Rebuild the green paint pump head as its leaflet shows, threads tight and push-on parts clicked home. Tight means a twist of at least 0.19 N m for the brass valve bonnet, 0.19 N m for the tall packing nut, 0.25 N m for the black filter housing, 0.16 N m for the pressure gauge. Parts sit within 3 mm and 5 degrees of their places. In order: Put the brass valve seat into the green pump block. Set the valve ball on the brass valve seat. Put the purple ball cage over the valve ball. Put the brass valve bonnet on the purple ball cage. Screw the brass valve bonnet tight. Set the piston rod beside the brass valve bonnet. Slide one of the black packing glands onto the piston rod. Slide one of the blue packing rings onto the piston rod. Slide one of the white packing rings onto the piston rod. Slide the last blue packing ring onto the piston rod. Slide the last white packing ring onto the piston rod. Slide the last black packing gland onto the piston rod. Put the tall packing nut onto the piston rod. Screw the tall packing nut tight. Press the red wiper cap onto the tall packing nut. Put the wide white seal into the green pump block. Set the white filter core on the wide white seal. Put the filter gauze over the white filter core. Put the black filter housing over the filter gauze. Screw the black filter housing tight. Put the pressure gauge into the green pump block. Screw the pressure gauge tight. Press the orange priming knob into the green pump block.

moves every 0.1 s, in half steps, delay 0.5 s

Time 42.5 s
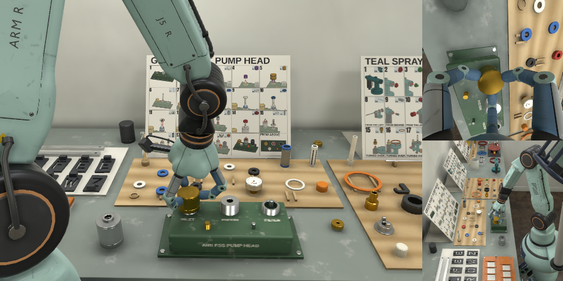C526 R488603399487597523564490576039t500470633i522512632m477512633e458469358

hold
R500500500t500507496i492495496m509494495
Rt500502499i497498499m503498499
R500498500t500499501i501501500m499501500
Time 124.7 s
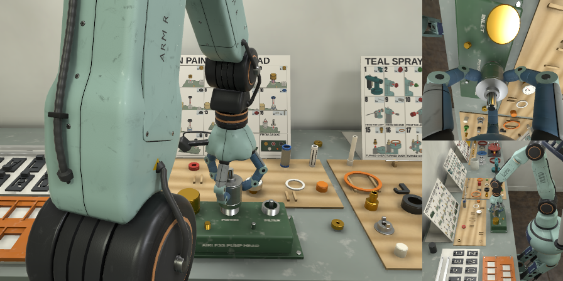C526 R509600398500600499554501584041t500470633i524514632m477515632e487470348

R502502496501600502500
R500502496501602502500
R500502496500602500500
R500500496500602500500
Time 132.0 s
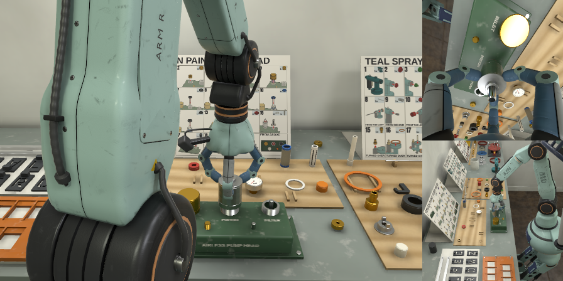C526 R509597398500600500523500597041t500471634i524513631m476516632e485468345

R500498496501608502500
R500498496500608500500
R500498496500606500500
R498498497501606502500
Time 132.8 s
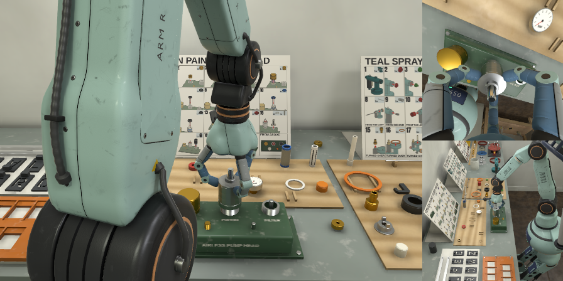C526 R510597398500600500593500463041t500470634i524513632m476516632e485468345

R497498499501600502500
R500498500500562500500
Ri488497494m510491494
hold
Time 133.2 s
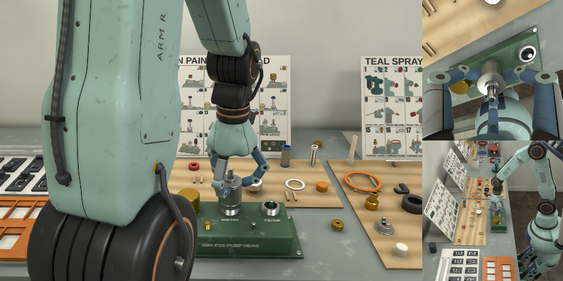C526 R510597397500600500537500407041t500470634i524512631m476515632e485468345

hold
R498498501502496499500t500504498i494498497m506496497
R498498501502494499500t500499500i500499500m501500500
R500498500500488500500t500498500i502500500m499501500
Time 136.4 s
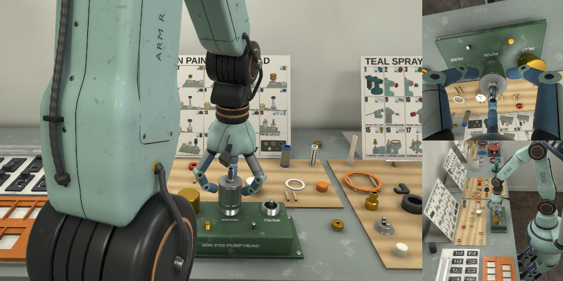C526 R509597397500600500417500556053t500465636i530517636m470517635e485468345

R500500500499398498500
R500500500499438498500
hold
hold
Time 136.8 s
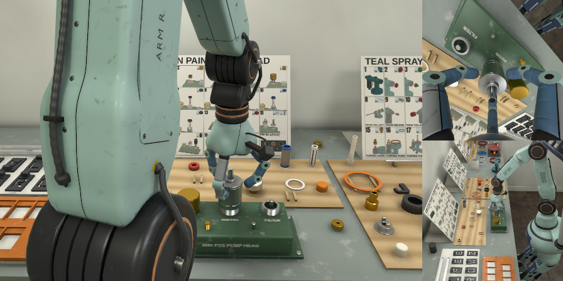C526 R509597397500600500405500468053t500465636i530517636m470517635e485468345

hold
R500500500500504500500t500505497i496497497m504498497
R500500500500506500500
R500500500501506502500m504498497
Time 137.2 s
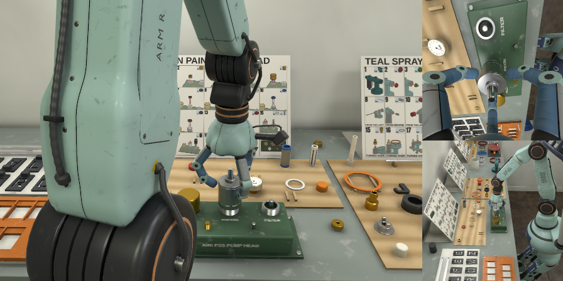C526 R509597397500600500438500421053t500465636i530517636m470517635e485468345

R500500500501508502500i497498499m503498499
R500500500500514500500t500497502i495498500m499500500
R500500500500526500500i495498500
R500500500500558500500t500499500i498499499m503498499
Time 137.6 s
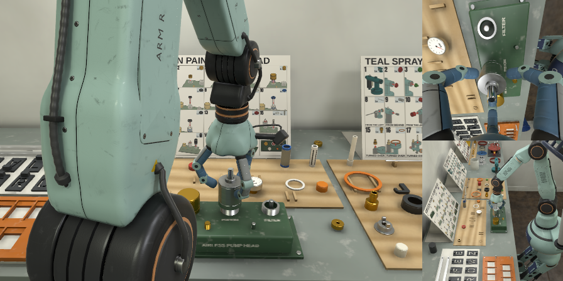C526 R509597397500600500438500422049t500468634i528516634m472516634e485468345

R500500500500590500500t500506497i493497496m509495496
R500500500500604500500t500510495i489494492m514492493
R501500502500606500500t500510496i487494492m514491492
R501500502501606502500t500508497
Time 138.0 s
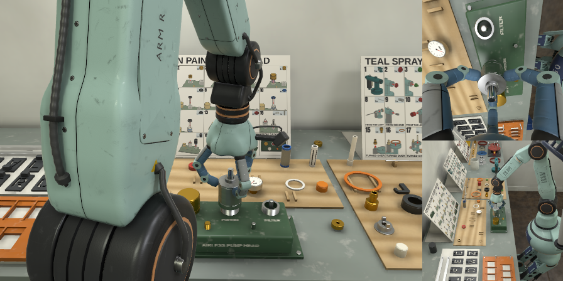C526 R509597397500600500431500428045t500468634i525514633m473516633e485468345

R501498502501606502500
R503498501500606500500
R503498501500606500500
R503498501501608502500i487494493
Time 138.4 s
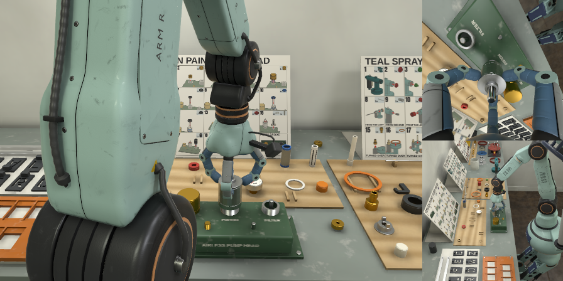C526 R509597397500600500403500477042t500470633i524513632m474516633e485468345

R503498501501606502500
R503498501501608502500
R503498498501608502500
R503498498501608502500
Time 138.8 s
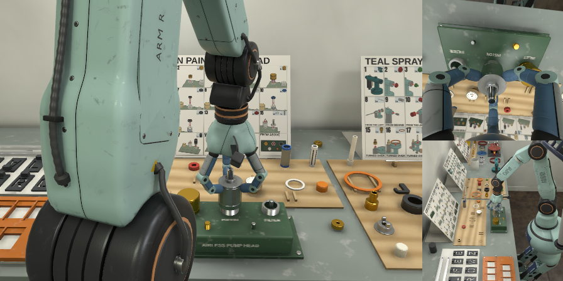C526 R509597397501600500422501562042t500471633i524513632m475517632e485468345

R503498498500608500500
R503498498500606500500
R502498496503606501500i485495492
R502498496503608501500
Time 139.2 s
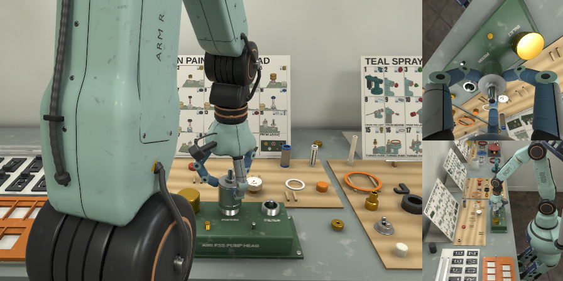C526 R509597397500600500491500600042t500471633i525513632m475516632e485468345

R502498496501608502500
R502498496501606502500
R501498495500606500500
R500498496500608500500
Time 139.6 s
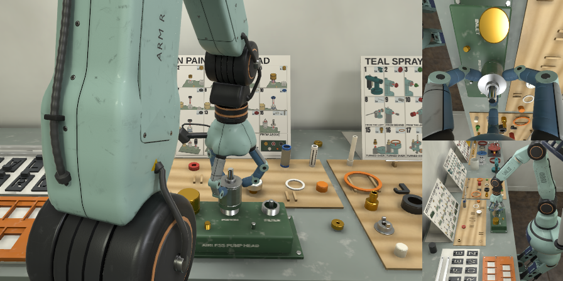C526 R509597398500600499566500575042t500471633i525512632m476516632e485469346

R500500496500606500500
R500498496502606499500i485496493m511491493
R500498496502606499500
R498498497501608502500
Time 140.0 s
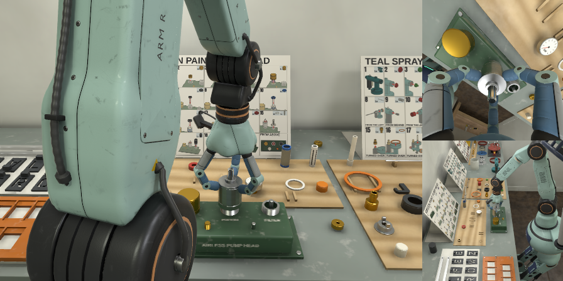C526 R509597398500600500600500504042t500470633i525512632m476516632e486469346

R498498497501606502500
R498500497500608500500
R499498498500600500500
R497498499500564500500
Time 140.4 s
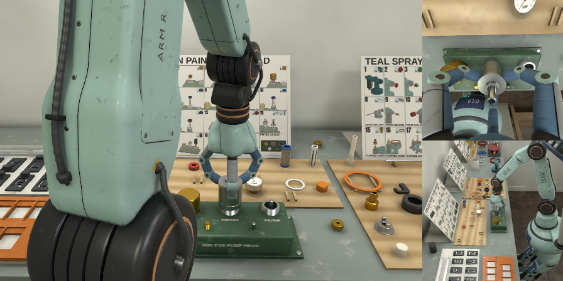C526 R510597398500600500571500430042t500470633i524512632m475516632e486469345

hold
hold
hold
R497498499500496500500t500504499i493498497m507496497
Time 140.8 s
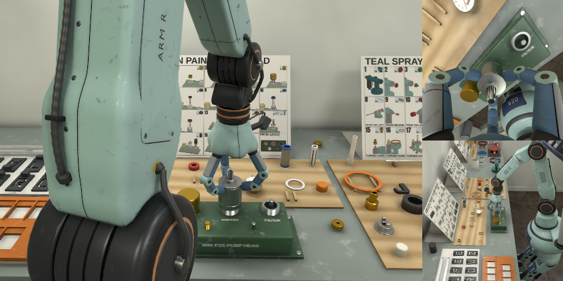C526 R510597397500600500499500400042t500470633i524513632m475515632e486468345

R497498499500492500500t500499500i499500500m501500500
R497498499500486500500t500498500i502501500m498501500
R497500499499476498500t500496501i503502500m497502503
R500500500499442498500t500496502i505503503m495503505
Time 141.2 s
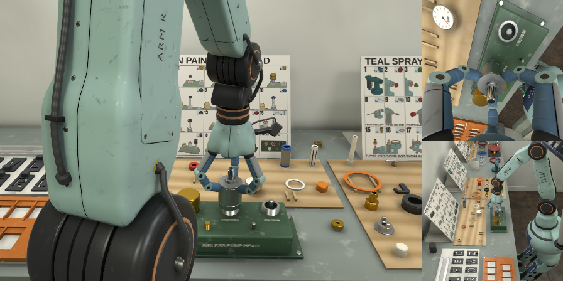C526 R510597397500600501481500402042t500470633i524513632m475515632e486468345

R500500500498410501500t500497501i505503503m497502503
R500500500498396501500t500499501m499500501
R500500500500392500500i501501501
R500500500500392500500t500501500
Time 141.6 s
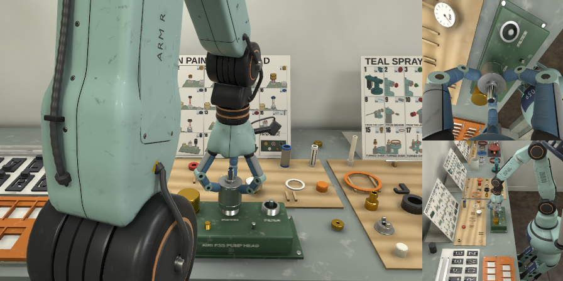C526 R509597397500600501488501401045t500468634i526514633m473516633e485468345

R502500499499392498500
R502500499499392498500
R500500500500394500500
R500500500500394500500
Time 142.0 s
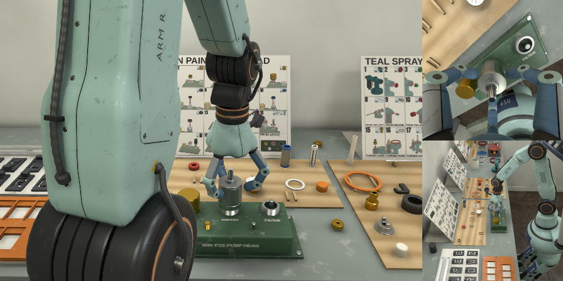C526 R509597397500600500543500410054t500465635i530517636m470518636e486468345

R500500500500394500500
R500500500500392500500
R500500500500394500500
R500500500499392498500
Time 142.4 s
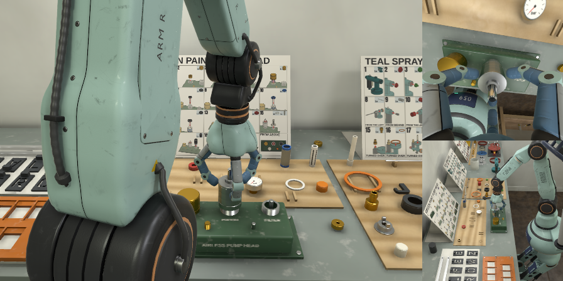C526 R509597397500600500598500481053t500466635i530517636m470517636e485468345

R500500500499392498500
R500500500500392500500
R500500500500394500500
R500500500499394498500
